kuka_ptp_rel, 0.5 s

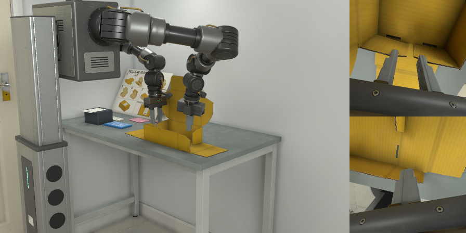R joints 82 31 -111 106 -55 -14 134, 475 -166 105, 7 20 -98, 45 -88 -15, 0. L joints 83 13 -115 88 -63 -9 78, 515 118 82, 5 0 -100, -100 -5 -5, 32. Torso joints 825. Base. Camera -687 -1454 525, 63 75 -21, 77 -64 0

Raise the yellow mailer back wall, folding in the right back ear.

R: PTP_REL {A1 -6.15, A2 -2.70, A3 -2.48, A4 -11.28, A5 4.63, A6 2.27, A7 -9.40}
L: PTP_REL {A1 0.01, A2 0.01, A3 0.01, A4 0.05, A5 -0.01, A6 -0.02, A7 0.03}
L: GRIP(34.4)
